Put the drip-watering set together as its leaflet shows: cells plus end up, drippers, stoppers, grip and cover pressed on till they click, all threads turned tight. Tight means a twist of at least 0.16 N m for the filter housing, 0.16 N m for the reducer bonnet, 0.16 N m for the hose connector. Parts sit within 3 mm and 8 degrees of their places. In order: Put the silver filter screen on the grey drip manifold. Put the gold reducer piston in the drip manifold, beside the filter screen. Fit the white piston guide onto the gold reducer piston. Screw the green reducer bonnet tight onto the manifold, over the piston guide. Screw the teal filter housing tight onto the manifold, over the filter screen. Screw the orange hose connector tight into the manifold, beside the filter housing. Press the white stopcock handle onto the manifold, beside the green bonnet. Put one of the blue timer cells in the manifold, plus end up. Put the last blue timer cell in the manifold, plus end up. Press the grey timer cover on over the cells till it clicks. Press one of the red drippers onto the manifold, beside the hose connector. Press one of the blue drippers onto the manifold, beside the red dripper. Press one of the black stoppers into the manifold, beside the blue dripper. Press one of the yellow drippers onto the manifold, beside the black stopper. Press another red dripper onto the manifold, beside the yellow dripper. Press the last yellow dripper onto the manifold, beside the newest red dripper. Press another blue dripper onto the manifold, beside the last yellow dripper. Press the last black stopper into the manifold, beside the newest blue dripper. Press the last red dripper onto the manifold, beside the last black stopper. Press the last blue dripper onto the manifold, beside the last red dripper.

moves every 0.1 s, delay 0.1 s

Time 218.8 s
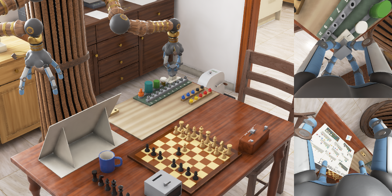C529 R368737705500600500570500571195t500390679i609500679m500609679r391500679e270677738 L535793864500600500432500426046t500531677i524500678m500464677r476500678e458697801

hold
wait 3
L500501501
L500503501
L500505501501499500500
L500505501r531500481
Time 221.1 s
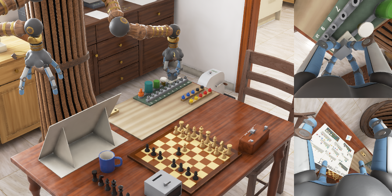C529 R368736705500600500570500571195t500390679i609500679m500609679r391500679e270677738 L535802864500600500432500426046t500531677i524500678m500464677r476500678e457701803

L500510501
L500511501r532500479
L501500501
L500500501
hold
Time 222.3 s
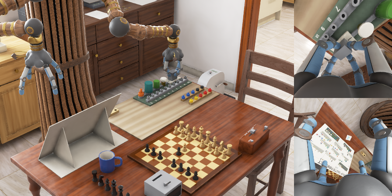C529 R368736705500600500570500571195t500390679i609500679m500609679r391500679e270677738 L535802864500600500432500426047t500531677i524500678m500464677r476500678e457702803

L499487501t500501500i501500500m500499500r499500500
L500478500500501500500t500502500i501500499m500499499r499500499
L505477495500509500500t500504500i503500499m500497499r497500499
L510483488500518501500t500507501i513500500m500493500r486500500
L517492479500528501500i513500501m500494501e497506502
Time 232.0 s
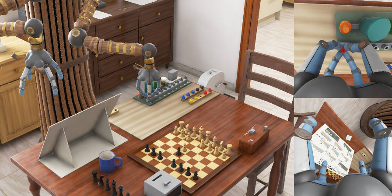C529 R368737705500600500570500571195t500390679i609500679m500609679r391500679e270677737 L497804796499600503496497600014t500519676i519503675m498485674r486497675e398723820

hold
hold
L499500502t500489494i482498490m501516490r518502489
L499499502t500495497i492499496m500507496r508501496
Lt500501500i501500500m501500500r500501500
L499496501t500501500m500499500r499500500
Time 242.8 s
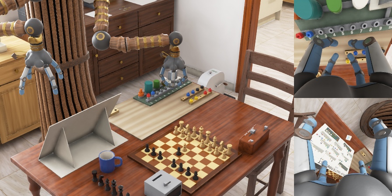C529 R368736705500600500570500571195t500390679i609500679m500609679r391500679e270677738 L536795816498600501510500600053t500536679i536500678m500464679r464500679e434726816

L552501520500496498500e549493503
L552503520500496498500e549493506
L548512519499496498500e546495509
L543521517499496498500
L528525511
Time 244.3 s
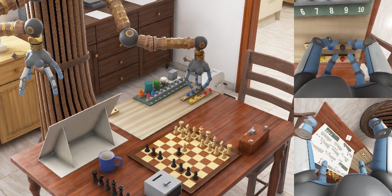C529 R368736705500600500570500571195t500390679i609500679m500609679r391500679e270677738 L572807829500600500499500600053t500536679i537500678m500463679r464500679e469725823

L501509500t500495500i496500500m500505500r506500500
L501511501
L500510501t500495500i496500500m500505500r506500500e503500501
L500507501t500495500i496500500m500505500r506500499
L500503501t500495500i496500500m500505500r506500500
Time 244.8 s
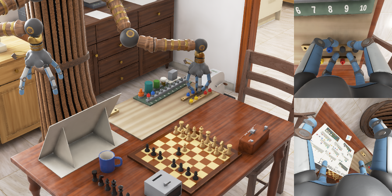C529 R368736705500600500570500571195t500390679i609500679m500609679r391500679e270677738 L572812829500600500499500600044t500531679i533500679m500468679r469500679e470726824

Lt500495500i496500500m500505500r505500500
L500500501t500495500i496500500m500505500r505500500
Lt500501500i496500500m500505500r500500499
Lt500501499i495500500m500505500
Li495500500m500500499
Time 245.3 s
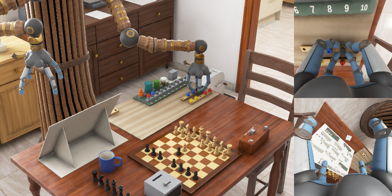C529 R368736705500600500570500571195t500390679i609500679m500609679r391500679e270677738 L572813829500600500499500600032t500527679i527500679m500474679r474500679e470726824

Lt500495498i496500498m500505497r505500498
Lt500493498i494499497m501508496r509500497
Li494499496r508500497
Lr505501498
Lm501506498r505501498
Lt500497498i494499497m501507496r506501497
L500500501t500496498i493498497m501508496r507501497
L500499501i492498496m501509495r508501496
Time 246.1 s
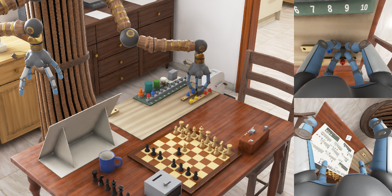C529 R368736705500600500570500571195t500390679i609500679m500609679r391500679e270677738 L572812829500600500499500600023t500522677i523502677m498479677r479498677e470726824

L500498502t500495498i491498496m502509496r509502496
L500496502t500494497i490498495m502510495r510502495
L500495501i489498494m502511494
L500493501t500493496i489498494m503513493r511503493
L499484501i488497493m503513493r512503493
L497475500t500491495i489497494m503513493r512503493
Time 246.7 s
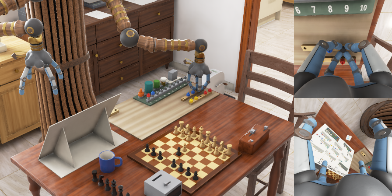C529 R368736705500600500570500571195t500390679i609500679m500609679r391500679e270677738 L573810829500600500499500600016t500520676i519502675m498484675r483498675e469726824

L486473497i488498494r511501495e487493488
L474474494t500492496i487498493m501512493r512501494
L462480490t500491496i486498493m501513493
L454489489500499501500t500490495i485498492m501514492r514501492e457505491
L451497488i484499491m501515491r515501491e454505493
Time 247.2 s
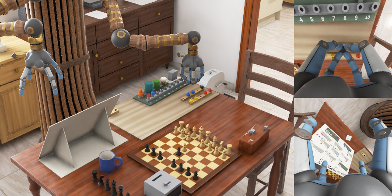C529 R368737705500600500570500571195t500390679i609500679m500609679r391500679e270677738 L560797825501600499499501600015t500519676i518502675m498484675r484498675e458724818

L450500488t500489493i483499490m501516490r516501490e454505496
L450501488501499501500t500488493i482499489m501517489r517501490e453504498
L450501488i481499489m501518489e453502500
L450501487t500487493i480499488m501519488r518501489e454500501
L451501487e455499502
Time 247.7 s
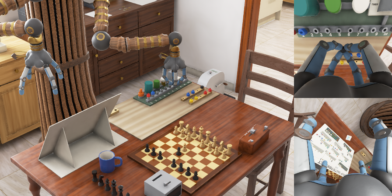C529 R368736705500600500570500571195t500390679i609500679m500609679r391500679e270677738 L533797818502600500497500600014t500519676i518502675m498485675r484498675e430727817

L452501488500499502500e456497504
L455502489e460496505
L467506492e471497505
L480509496e484500504
L491506499e494500501
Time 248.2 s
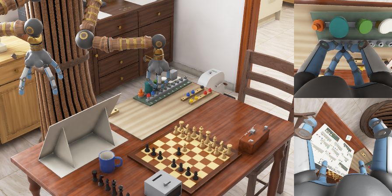C529 R368736705500600500570500571195t500390679i609500679m500609679r391500679e270677738 L511799812501600500497500600014t500519676i518502675m498485675r484498675e408726819

hold
hold
hold
hold
L500500500501500500500
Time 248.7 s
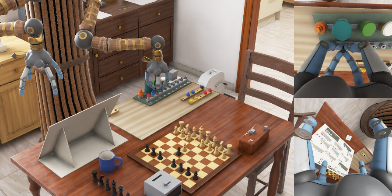C529 R368736705500600500570500571195t500390679i609500679m500609679r391500679e270677738 L509800811500600500497500600014t500519676i518502675m498485675r484498675e406726820

L501502499503500499500
L502503500503500498500
L501504501
L500504501t500487492i480500487m500519488r518500489
L499504501
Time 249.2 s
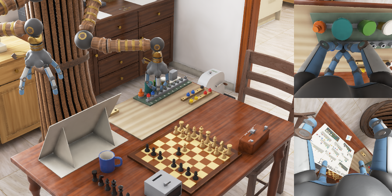C529 R368736705500600500570500571195t500390679i609500679m500609679r391500679e270677738 L510801811502600503497497600014t500519676i518502675m498485675r484498675e406727821

L499504501
L500505501
L500505501
L500504501
L500504501
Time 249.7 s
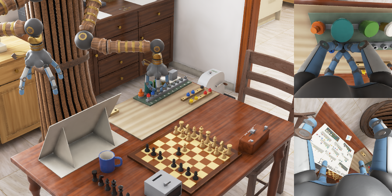C529 R368736705500600500570500571195t500390679i609500679m500609679r391500679e270677738 L510804811502600503497497600014t500518676i518502675m497485675r484497675e406728821

L500506501
L500508501
L500509501
L500510501i481498489m503520488r519503488
L500500501
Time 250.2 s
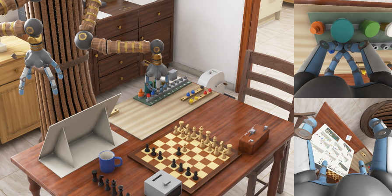C529 R368736705500600500570500571195t500390679i609500679m500609679r391500679e270677738 L510804811502600503497497600014t500518675i517502674m497485674r484497674e406728822

hold
hold
hold
hold
hold
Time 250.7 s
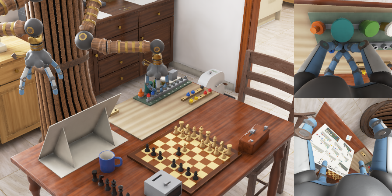C529 R368736705500600500570500571195t500390679i609500679m500609679r391500679e270677738 L510804811502600503497497600014t500518675i518502675m498485675r484498674e406728822

Lt500489494i483498490m502517489r516502490
L500500501t500495497i493499496m501507496r507501496
L499499501t500501500i501500500m500499500r499500500
L499497501t500501500
L500489502t500502500i502500500m500499500r499500500
L502482501t500502500i502500500m500498500r499500500
L511483497t500505500i505500500m500494500r494500500
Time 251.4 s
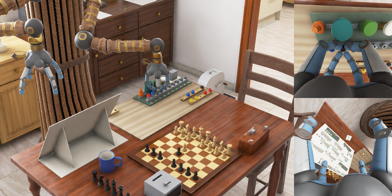C529 R368736705500600500570500571195t500390679i609500679m500609679r391500679e270677738 L510801811502600503497497600018t500521676i520502675m498483675r482498675e406728821

L523489493t500513502i513499502m501485502r485501502
L536495489499500501500t500513502i513498503m502484503r484502503e537493485
L546499486499501501500t500510502i511498503m502487503r487502503e546491484
L550500484499501500500i507499502e550491487
L549499484498501500500t500502501m501496501e549490490
